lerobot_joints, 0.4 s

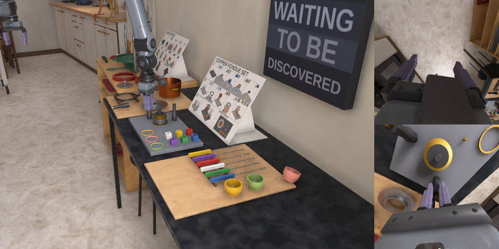R joints 11 76 -95 71 -6 5 -3, 90 -631 78, 0 0 -100, -100 -6 0, 15. L joints -38 -7 14 134 35 -96 -20, 181 349 261, 0 0 -100, 50 -87 0, 94. Torso joints 648. Base. Camera -1086 -1457 633, 80 43 -41, 47 -88 1
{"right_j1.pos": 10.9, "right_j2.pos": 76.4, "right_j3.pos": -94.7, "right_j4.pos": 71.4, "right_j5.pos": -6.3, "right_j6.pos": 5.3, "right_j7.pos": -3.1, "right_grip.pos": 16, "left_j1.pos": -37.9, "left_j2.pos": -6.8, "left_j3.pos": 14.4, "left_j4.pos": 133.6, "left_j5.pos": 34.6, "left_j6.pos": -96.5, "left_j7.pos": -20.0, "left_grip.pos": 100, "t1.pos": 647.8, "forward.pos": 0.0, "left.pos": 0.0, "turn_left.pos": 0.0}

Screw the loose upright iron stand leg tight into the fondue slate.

{"right_j1.pos": 7.6, "right_j2.pos": 76.2, "right_j3.pos": -90.5, "right_j4.pos": 71.1, "right_j5.pos": -7.0, "right_j6.pos": 5.2, "right_j7.pos": 48.5, "right_grip.pos": 9, "left_j1.pos": -37.9, "left_j2.pos": -6.8, "left_j3.pos": 14.4, "left_j4.pos": 133.6, "left_j5.pos": 34.6, "left_j6.pos": -96.5, "left_j7.pos": -20.0, "left_grip.pos": 100, "t1.pos": 647.9, "forward.pos": 0.0, "left.pos": 0.0, "turn_left.pos": 0.0}
